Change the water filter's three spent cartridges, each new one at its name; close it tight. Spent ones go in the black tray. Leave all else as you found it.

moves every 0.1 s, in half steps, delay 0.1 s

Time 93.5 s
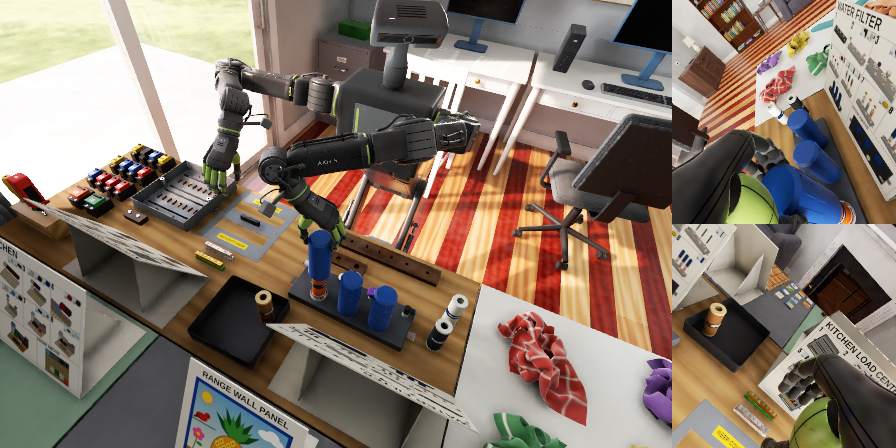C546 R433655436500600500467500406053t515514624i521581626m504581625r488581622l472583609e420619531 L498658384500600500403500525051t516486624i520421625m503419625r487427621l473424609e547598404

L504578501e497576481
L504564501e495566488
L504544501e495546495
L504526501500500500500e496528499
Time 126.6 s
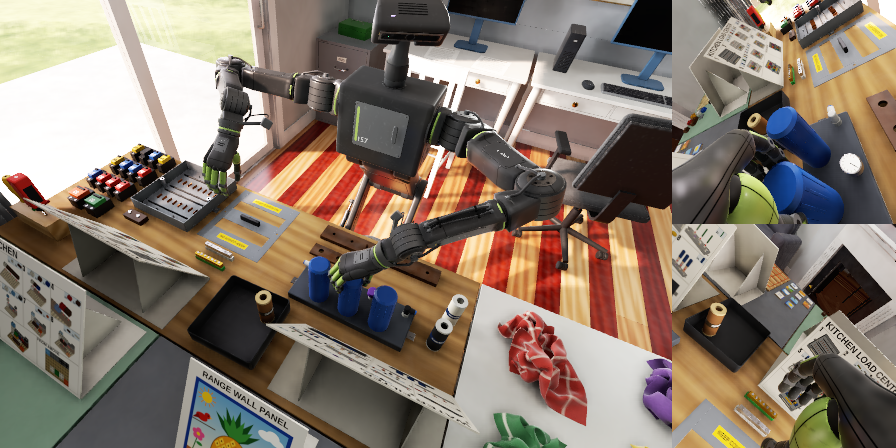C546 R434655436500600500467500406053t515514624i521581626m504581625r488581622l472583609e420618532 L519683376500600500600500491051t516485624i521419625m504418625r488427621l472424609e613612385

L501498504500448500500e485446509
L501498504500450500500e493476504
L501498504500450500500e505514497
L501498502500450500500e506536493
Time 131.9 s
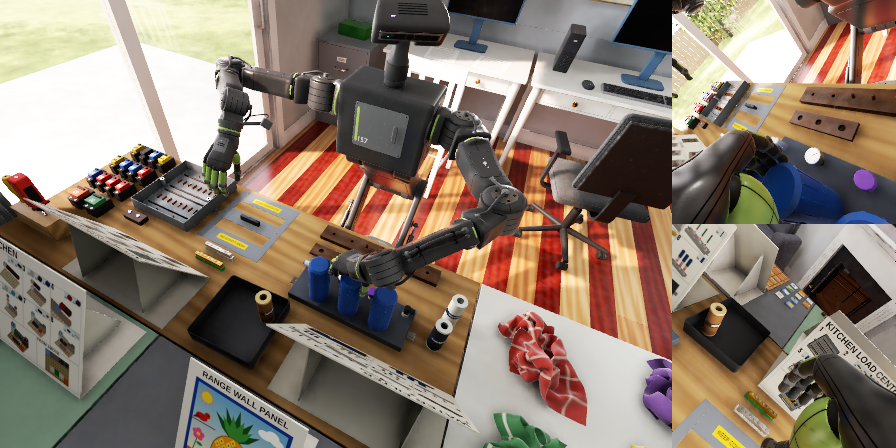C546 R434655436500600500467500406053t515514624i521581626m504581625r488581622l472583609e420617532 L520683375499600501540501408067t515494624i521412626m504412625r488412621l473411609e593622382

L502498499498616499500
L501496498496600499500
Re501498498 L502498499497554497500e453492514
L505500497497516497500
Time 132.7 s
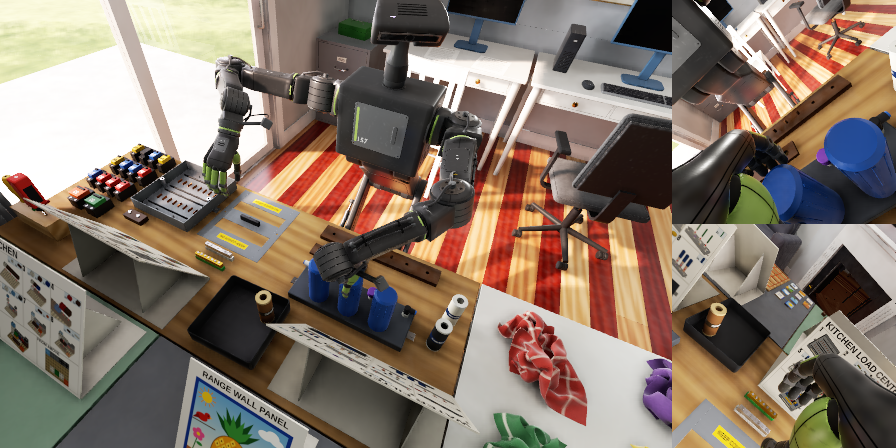C546 R434655436500600500467500406053t515514624i521581626m504581625r488581622l472583609e420617532 L520683375500600500453500412067t515494624i521412626m504412625r488412621l473411609e570621386

Lt500494500i500504500m500505500r500505500l500505500
Li500504500m500505500r500505500l500505500
Lt500495500i500504500m500505500r500505500l500504500
Lt500501500i500504500
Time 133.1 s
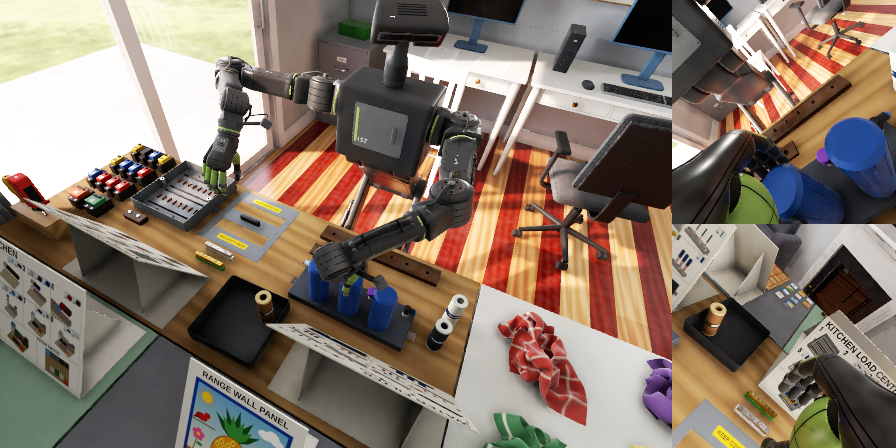C546 R433655436500600500467500406053t515514624i521581626m504581625r488581622l472583609e420617532 L520683375500600500453500412059t515490624i521416626m504417625r488417621l473416609e570621386

Lt500497500i500501500m500501500r500504500l500504500
Lt501484498i500506499m501503499r500503500
Lt502472496i500512499m501506499
L502498501500496500500t502472495m500507498
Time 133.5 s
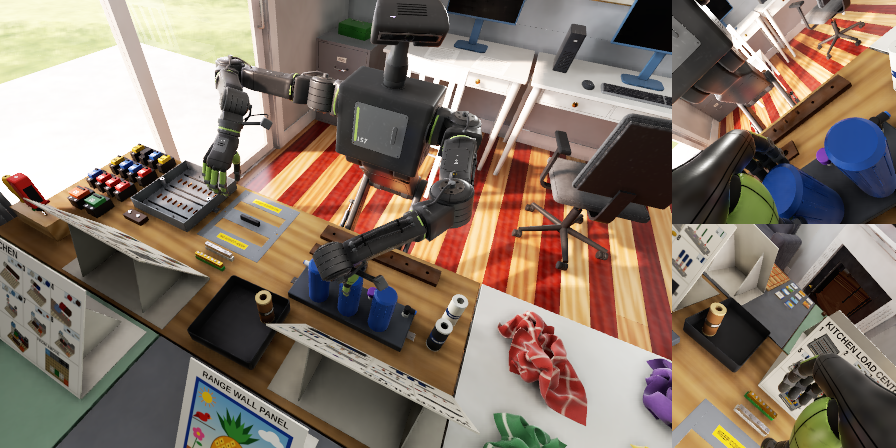C546 R434655436500600500467500406053t515514624i521581626m504581625r488581622l472583609e420617532 L520683375500600500453500412054t515488624i521419625m504418625r488422621l473420609e570621386

L503496503500460500500t502475496i499512499m500509499r500503500l500502500
L503496505500414500500t501481497i499510499e565504482
L503498505499388502500t501485498i499508499m500507499l500502500
L503498503499382502500t501488499i500507499m500505499e612498482
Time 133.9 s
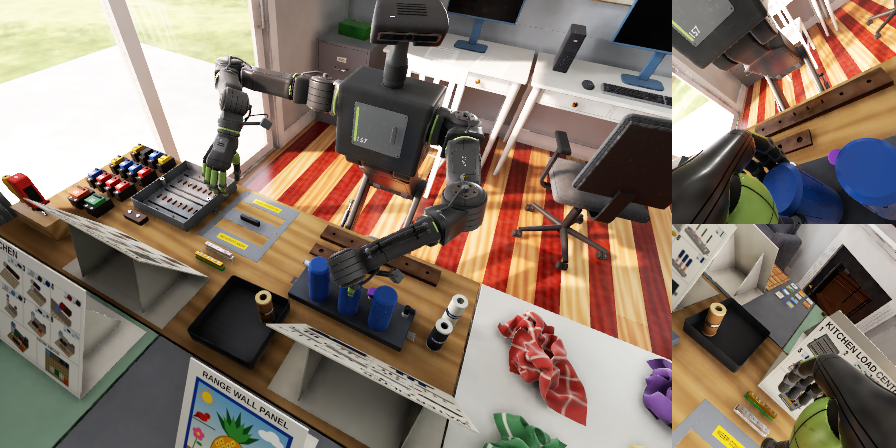C546 R434655436500600500467500406053t515514624i521581626m504581625r488581622l472583609e420617532 L520682375501600499494499400053t515486624i521419626m504418626r488424621l473422609e576622385

L503496503501382502500t500490499i499505499
Re500500500 L501496502502382501500t501492499m501505499e612482500
L499498502499390502500
L500496500499400502500i500505500e577466512
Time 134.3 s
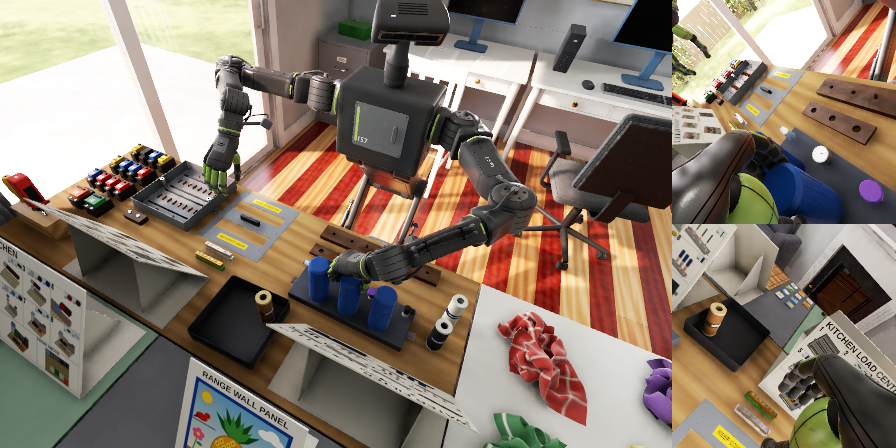C546 R434656436500600500467500406053t515514624i521581626m504581625r488581622l472583609e420617532 L519682376501600500573499432054t515487624i521419625m504418625r488425621l473423609e601620383

L500496500499412502500
L500496500499430502500t500490499
R502498501 L500496500499444502500e514450510
L500498500499448502500i499506499
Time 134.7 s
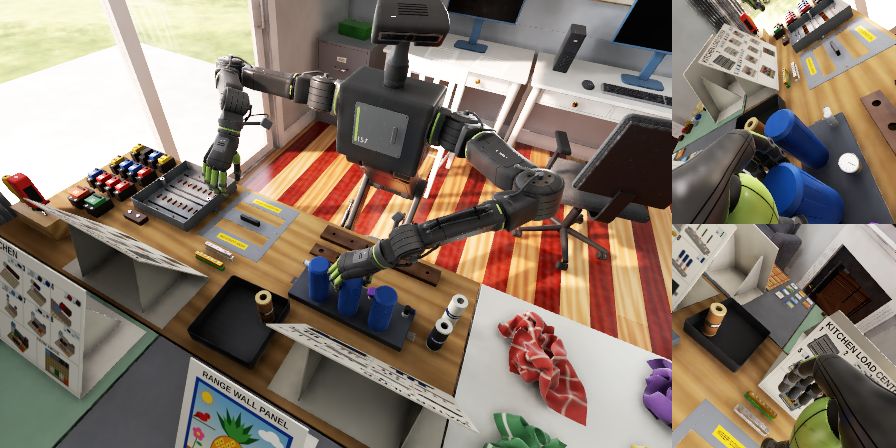C546 R434655436500600500467500406053t515514624i521581626m504581625r488581622l472583609e420617532 L519682376500600500599500486054t515487624i522419625m504418625r488425621l473423609e613612385

L500496500500450500500e480428511
L500496500500452500500e474436512
L500498500500452500500e486470507
L502498501500454500500e502508499
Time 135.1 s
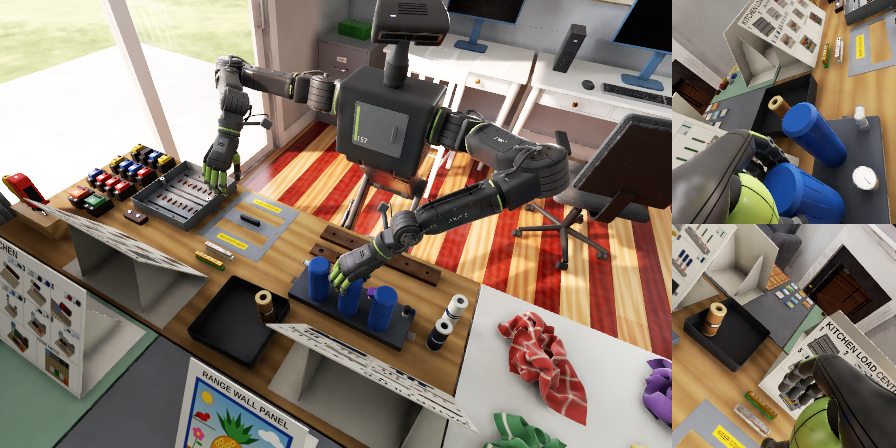C546 R434656436500600500467500406053t515514624i521581626m504581625r488581622l472583609e420617532 L519682376501600500598500522054t515488624i521420625m504419625r488425621l473423609e610599388

L502496501500454500500e510532492
L502498499499454502500e509544490
L502498499499442502500e499554487
L502498499500418500500
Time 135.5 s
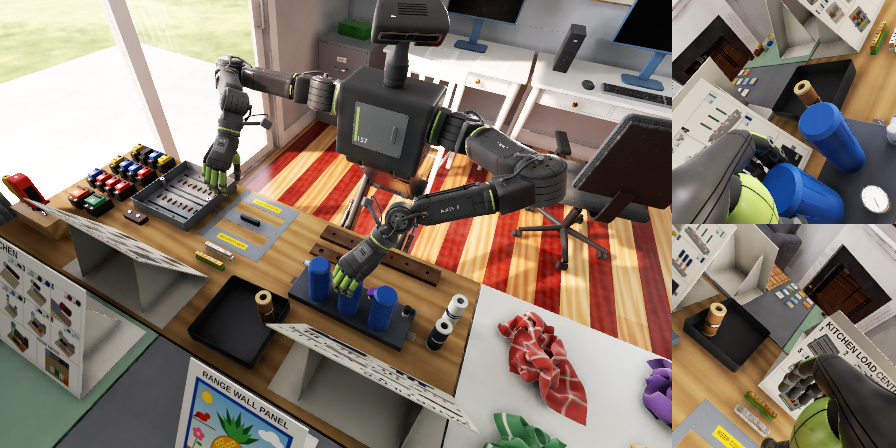C546 R434655436500600500467500406053t515514624i521581626m504581625r488581622l472583609e420617532 L519682376500600500584500555054t515487624i521419625m504418625r488425621l473423609e611604386

L501498498500398500500
L501498496500388500500
L501498496500382500500
L501498496500380500500t502490499i499504500e389502504
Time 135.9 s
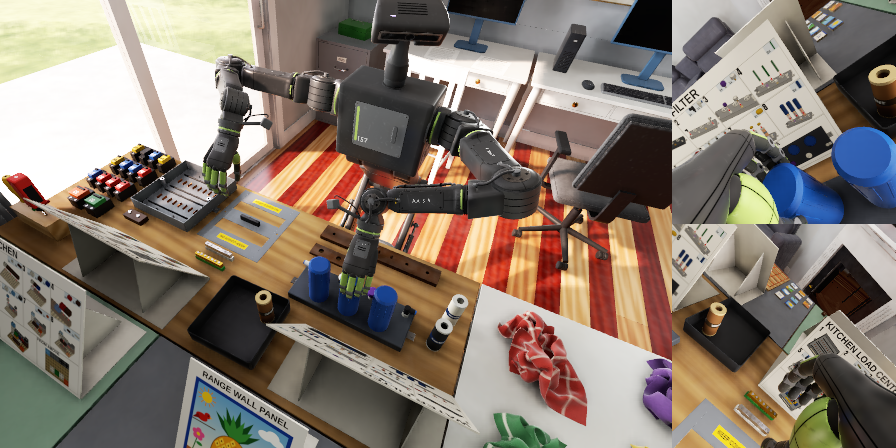C546 R434656436500600500467500406053t515514624i521581626m504581625r488581622l472583609e420617532 L518682375500600500522500598054t515488624i521420625m504419625r488425621l473423609e599610383

L503496497500382500500
L505496497501382498500e403510516
L504498499501382498500e411482524
L504498499500382500500e421486525
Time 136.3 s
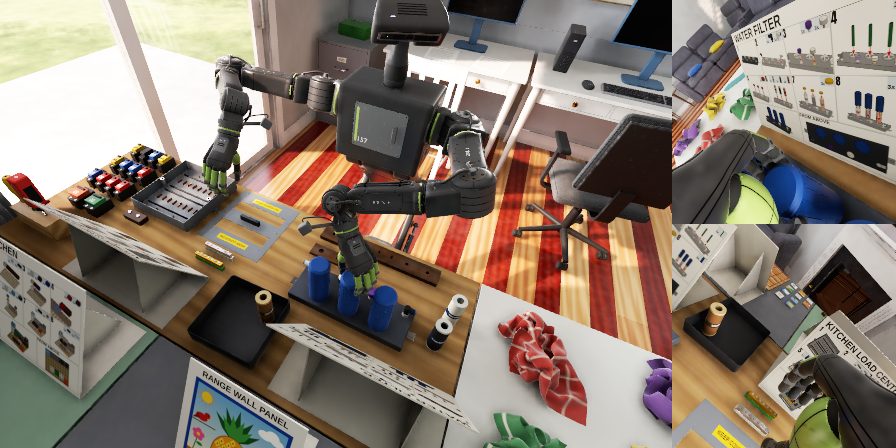C546 R434656436500600500467500406053t515514624i521581626m504581625r488581622l472583609e420617532 L518682374500600500438500578054t515488624i521420625m504419625r488425621l473423609e578612385

L504496499500396500500e443506518
L502496499502440501500
hold
L502498501
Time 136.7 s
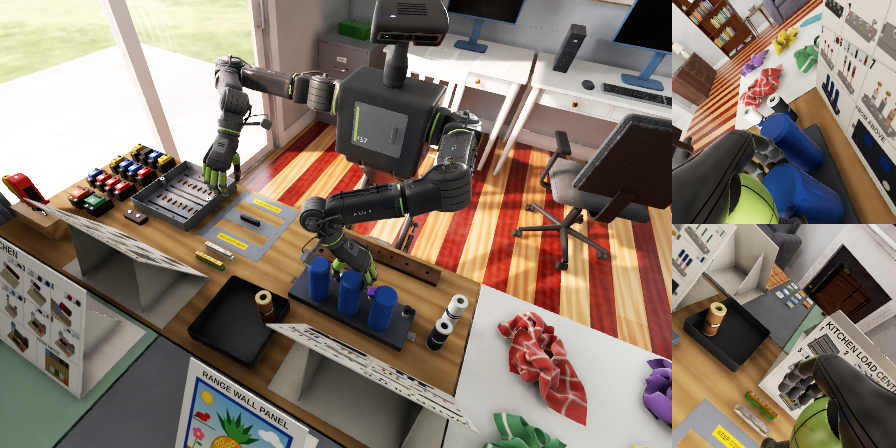C546 R433656436500600500467500406053t515514624i521581626m504581625r488581622l472583609e420617532 L518682374500600500404500530054t515487624i521419625m504418625r488425621l473423609e566612388

L502498501500500500500
Lt501493500i500503500m500503500
L502498499500502500500t500498500i500501500m500501500
L502498499499504502500t500502500i500498500m500499500r500498500l500498500
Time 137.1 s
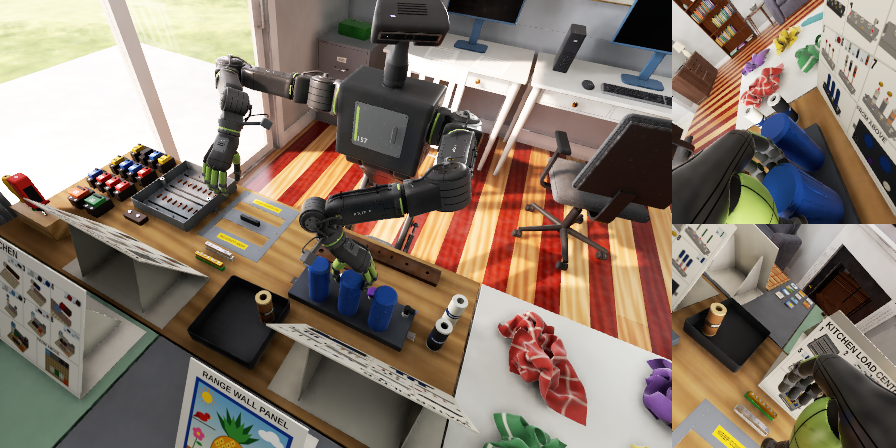C546 R434655436500600500467500406053t515514624i521581626m504581625r488581622l472583609e420617532 L518682374500600500405500530054t515487624i521419625m504418626r488425621l473423609e566612388

L502498499499504502500t500504500i500496500m500496500r500496500l500496500
L502498501500518500500t500507500i500494500m500494500r500491500l500491500
L501498502500562500500m500494500r500489500l500489500e519474497
L501498502500600500500t500503500m500498500
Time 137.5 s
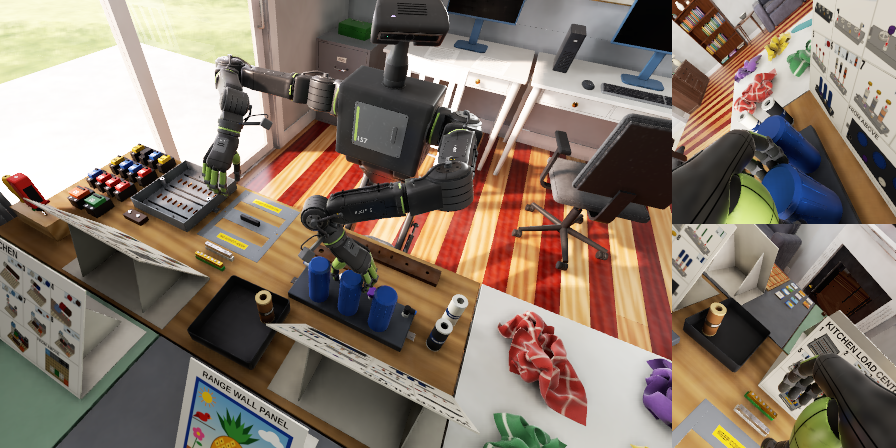C546 R433656436500600500467500406053t515514624i521581626m504581625r488581622l472583609e420617532 L518682374500600500409500542064t515493624i521414625m504413626r488418622l472416609e567611388

L503496503500614500500
L503498505500616500500t500499500e569468489
L503498505500616500500
L501498504500614500500e593482491
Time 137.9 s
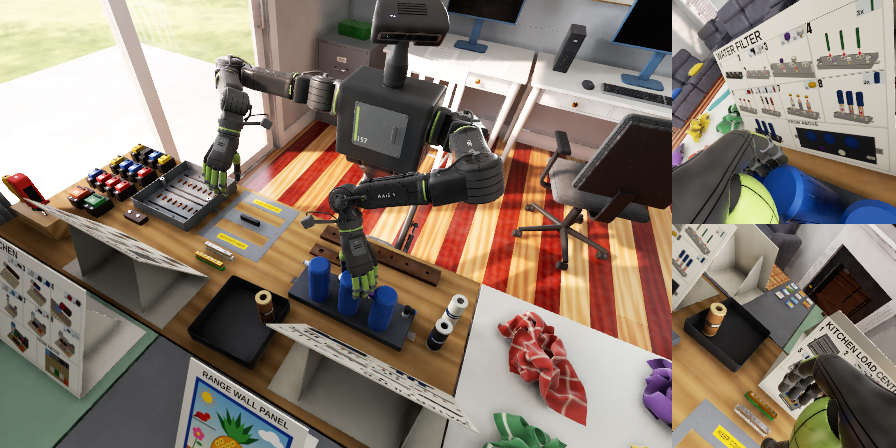C546 R434655436500600500467500406053t515514624i521581626m504581625r488581622l472583609e420617532 L518682375500600500473500596067t515494624i521413625m504412626r488412621l472410609e579604386

L503498503499616502500
L505498503499614502500e601494502
L505498503500606500500
L504496501500598500500
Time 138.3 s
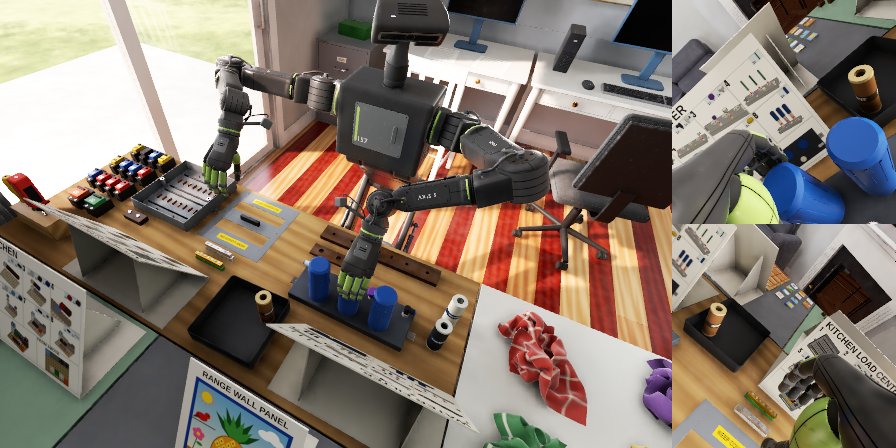C546 R434655436500600500467500406053t515514624i521581626m504581625r488581622l472583609e420617532 L519682376501600500556500583067t515494624i521412625m504412626r488412621l472410609e600601386

L502498499501578502500e534480511
L502498499501556502500
L502496499499544502500
L502496499499542502500
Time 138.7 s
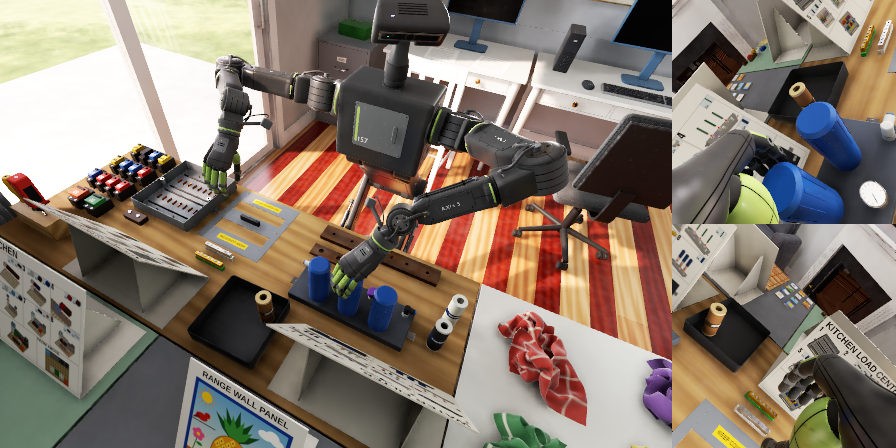C546 R434656436500600500467500406053t515514624i521581626m504581625r488581622l472583609e420617532 L519682376501600500591499541067t515494624i521412625m504412626r488412621l472410609e608597388

L502498499500542500500e507510498
L502498499500546500500e523550490
L506500500500550500500e533578486
Re499506498 L506500500500554500500
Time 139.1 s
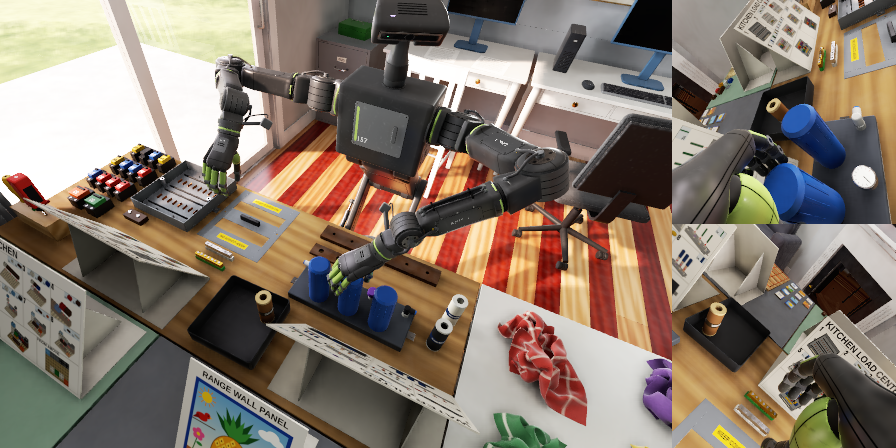C546 R434656436500600500467500406053t515514624i521581626m504581625r488581622l472583609e420617532 L519682376500600500600500509066t515494624i521412625m504412626r488412621l472410609e611601387

L506498502499556502500
L503498503499562502500
L504498501498576499500e464540488
L502498499498590499500
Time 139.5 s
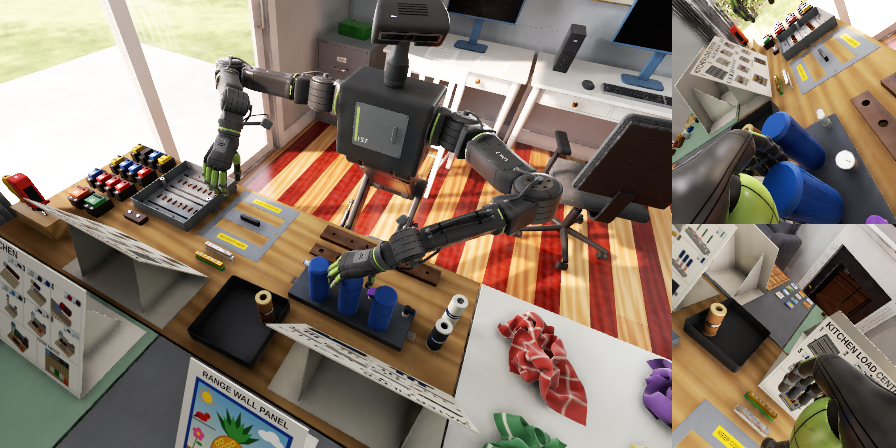C546 R434655436500600500467500406053t515514624i521581626m504581625r488581622l472583609e420618532 L520682375500600500593500464066t515494624i521412625m504412626r488412621l472410609e613615385

L502498499500604500500
L502500499500612500500e394524493
L502500501498616499500
L502498501498618499500e380502510
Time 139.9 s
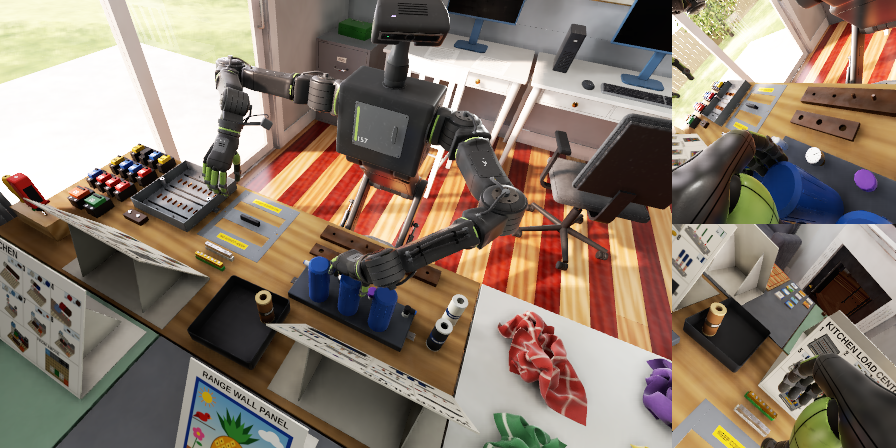C546 R434656436500600500467500406053t515514624i521581626m504581625r488581622l472583609e420618532 L520682375499600500540501408066t515494624i521412625m504412626r488412621l472410609e596622382

L502498501498618499500
L501498498496614499500e397494522
L502500499497578497500
L503498497497530497500
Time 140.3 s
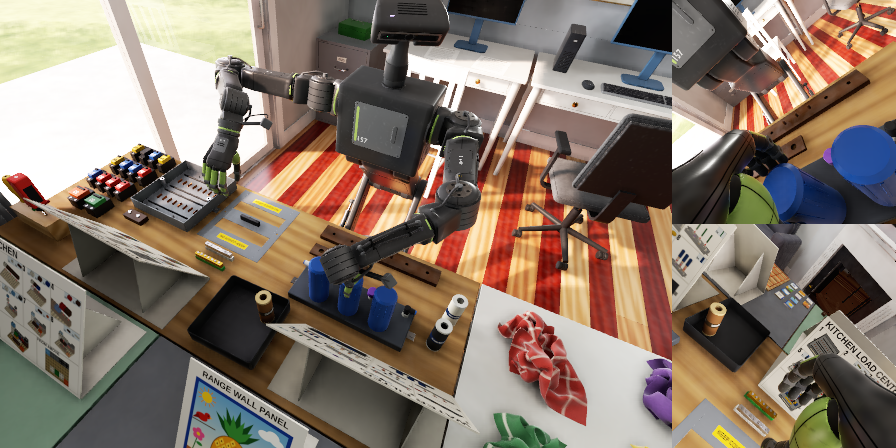C546 R433656436500600500467500406053t515514624i521581626m504581625r488581622l472583609e420618532 L519682375499600501459501409066t515494624i521412625m504412626r488412621l472410609e573622385

L505498497
hold
Lt500495500i500504500m500504500r500504500l500503500
Lt500494500i500505500m500505500r500505500l500505500
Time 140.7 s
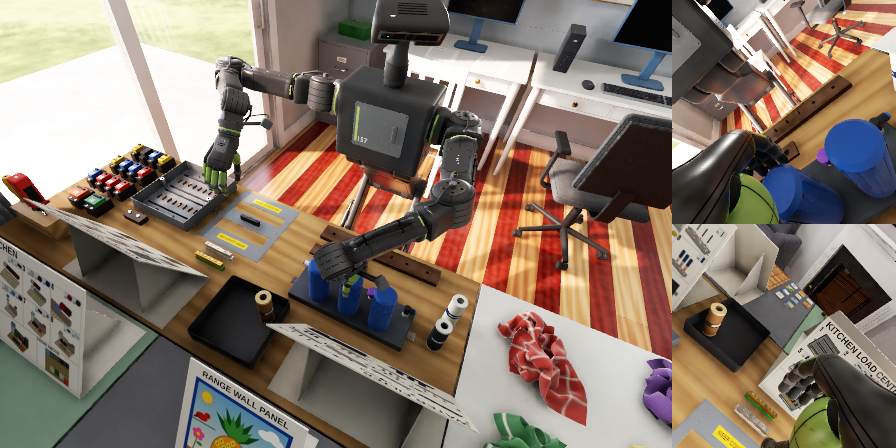C546 R434655436500600500467500406053t515514624i521581626m504581625r488581622l472583609e420618532 L520682375500600500453500412066t515494624i521413625m504412626r488412621l472410609e570622386

Li500505500m500505500r500505500l500505500
Lt500495500i500505500m500505500r500505500l500505500
Lt500494500i500503500m500502499r500505500l500505500
L502498501500502500500t501483498i500508499m500504499
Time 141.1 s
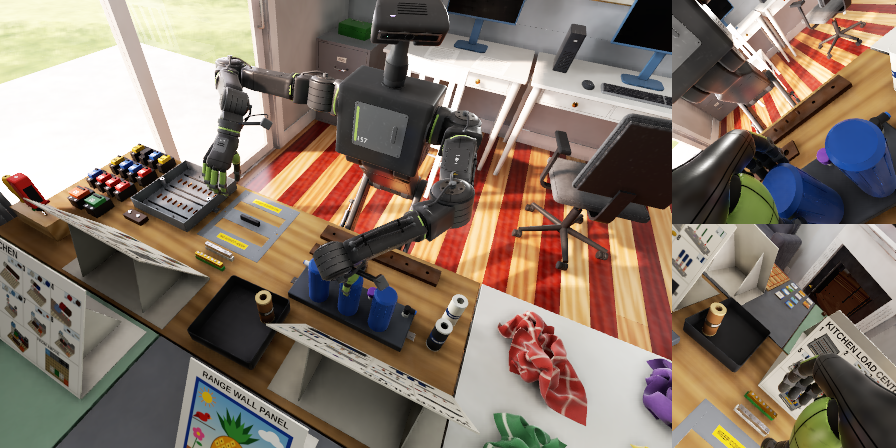C546 R433656436500600500467500406053t515514624i521581626m504581625r488581622l472583609e420618532 L519682375500600500453500412055t515488624i521418625m504418626r488419621l473417609e570621386

L502498501500498500500t502473495i500513498m500506498
L504498501500460500500t502476496i500512499
L505498503498414499500t501478497i499513499m501508499r500503500l500503500e567502480
L505498503498388501500t501482497i499511499
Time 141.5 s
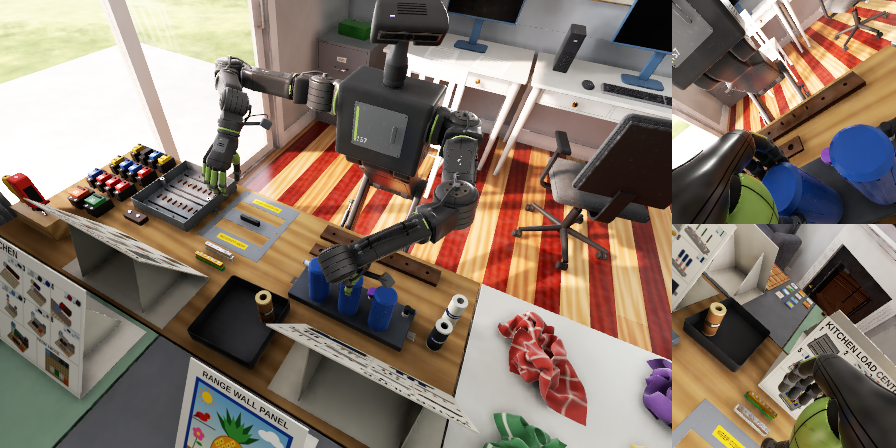C546 R433656436500600500467500406053t515514624i521581626m504581625r488581622l472583609e420618532 L519682374500600499473499404052t515485624i522419625m504418625r488421622l473420609e572622386

L505498503499382502500t501486498i499509499m500506499e612496482
L503498503501382502500t501489499i500507500m500505500
Re500500500 L501498502499382502500t502491499i500506500m500504500e612484500
L502498501499390502500t502492500i500505500
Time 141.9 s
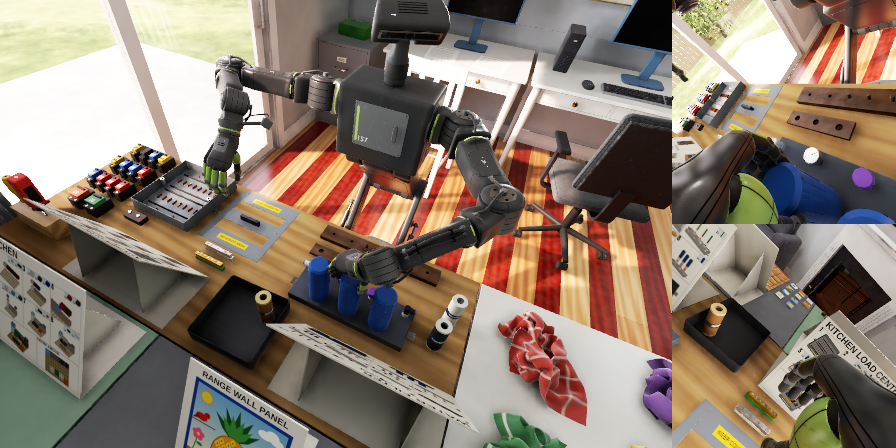C546 R434656436500600500467500406053t515514624i521581626m504581625r488581622l472583609e420617532 L520682375501600499557499418053t514486624i521418625m504417625r488424622l472423609e595621382

L502498501499398504500t501493499m500505499e577466512
L500500500499410504500i499506499
L500498500499428502500t501492499i499507499
L501498498499444502500t501490499e510448509
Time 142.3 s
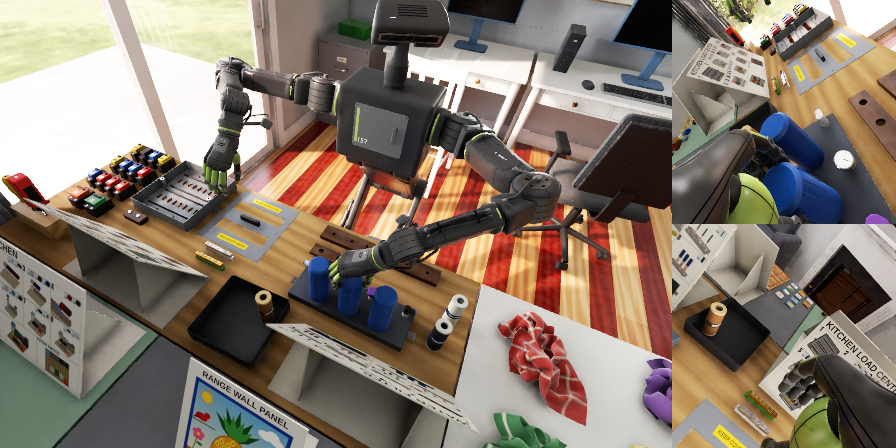C546 R434656436500600500467500406053t515514624i521581626m504581625r488581622l472583609e420618532 L519682376501600499597499476053t515486624i522419625m504418625r488424622l472423609e612614385

L501500498499448502500
L501498498500448500500
L502498501500450500500t499489499
L502498501500452500500e488476505
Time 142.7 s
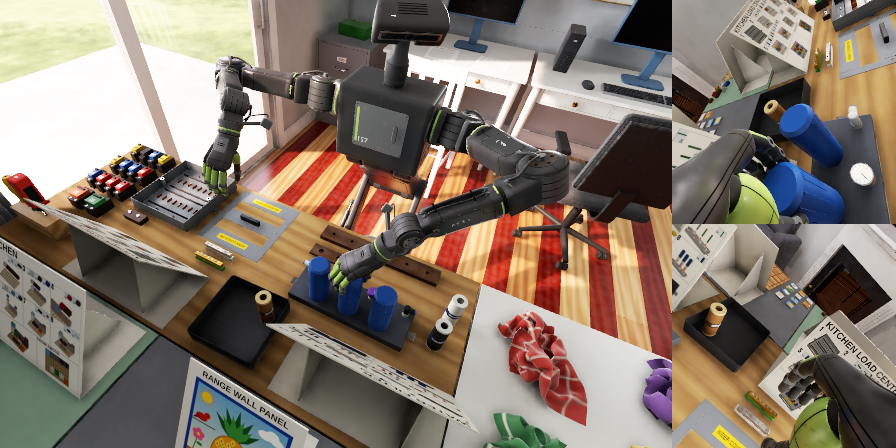C546 R434656436500600500467500406053t515514624i521581626m504581625r488581622l472583609e420617532 L519682376501600500599499515053t517487624i521419625m504418625r488424622l472423609e612602387

L502500501500452500500e503516497
L502500499500452500500e506538491
L503498497499452502500e503546490
L501500496498434499500t500490499i499506500m500504500e493554486
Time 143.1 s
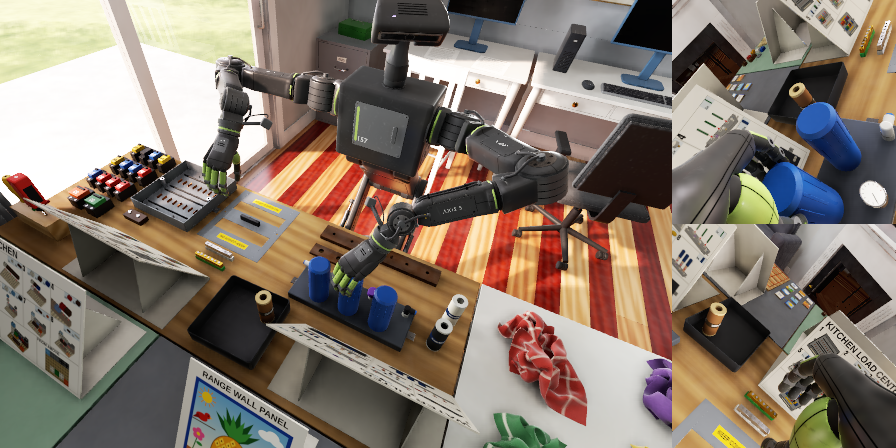C546 R434655436500600500467500406053t515514624i521581626m504581625r488581622l472583609e420618532 L519682376501600500588499548053t515487624i521419625m504418625r488424622l472423609e611603387

L501500496498410499500
L501500496499394502500
L501500496499386502500
L502500494500382500500e389504498
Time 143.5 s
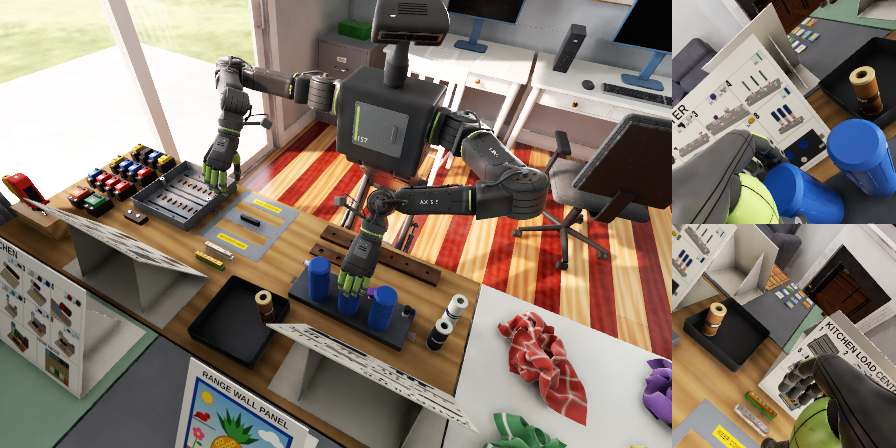C546 R434655436500600500467500406053t515514624i521581626m504581625r488581622l472583609e420618532 L518682375499600500537500593053t516487624i521420625m504419625r488424622l472423609e604611384

L503500495501380498500t499490500i500504500e389494506
L505498497501380498500i500503500m500502500
L505500497501382498500i500502500m500501500e402494520
L505500497501382498500t502489499e413482525
